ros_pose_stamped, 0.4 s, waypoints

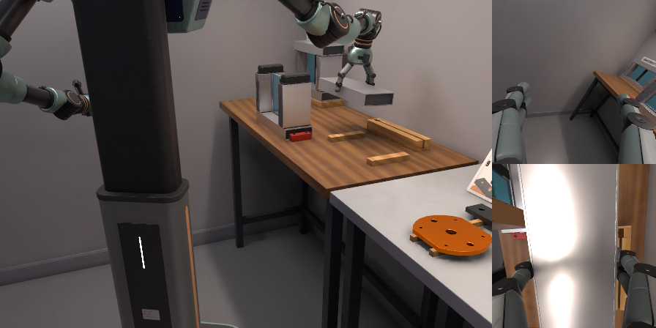R 568 -549 1070, 14 13 -98, 45 -89 -6, 107, tips 0 -63 147, 12 61 148, -12 61 148. L 380 331 1057, 98 1 -21, 8 -94 34, 126, tips 0 75 145, 12 -74 147, -12 -74 147. Base. Camera -991 -405 1386, 92 15 -37, 15 -99 -4
right_pose: {position: {x: 0.5676, y: -0.5493, z: 1.0697}, orientation: {x: -0.969, y: -0.227, z: -0.082, w: 0.048}}
right_gripper: {position: 0.1069}
right_thumb: {thumb_x: 0.0000, thumb_y: -0.0629, thumb_z: 0.1466}
right_index: {index_x: 0.0115, index_y: 0.0612, index_z: 0.1476}
right_middle: {middle_x: -0.0115, middle_y: 0.0612, middle_z: 0.1475}
left_pose: {position: {x: 0.3795, y: 0.3306, z: 1.0571}, orientation: {x: 0.764, y: 0.140, z: 0.621, w: 0.110}}
left_gripper: {position: 0.1261}
left_thumb: {thumb_x: 0.0000, thumb_y: 0.0751, thumb_z: 0.1454}
left_index: {index_x: 0.0115, index_y: -0.0741, index_z: 0.1465}
left_middle: {middle_x: -0.0115, middle_y: -0.0741, middle_z: 0.1465}
base: {forward: 0.0000, left: 0.0000, turn_left: 0.000}

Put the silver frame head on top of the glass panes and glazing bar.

right_pose: {position: {x: 0.6573, y: -0.4493, z: 1.1606}, orientation: {x: -0.968, y: -0.231, z: -0.084, w: 0.051}}
right_gripper: {position: 0.0923}
right_thumb: {thumb_x: 0.0000, thumb_y: -0.0289, thumb_z: 0.1476}
right_index: {index_x: 0.0115, index_y: 0.0340, index_z: 0.1486}
right_middle: {middle_x: -0.0115, middle_y: 0.0331, middle_z: 0.1486}
left_pose: {position: {x: 0.3790, y: 0.3313, z: 1.0571}, orientation: {x: 0.763, y: 0.140, z: 0.621, w: 0.111}}
base: {forward: 0.0001, left: 0.0000, turn_left: 0.000}
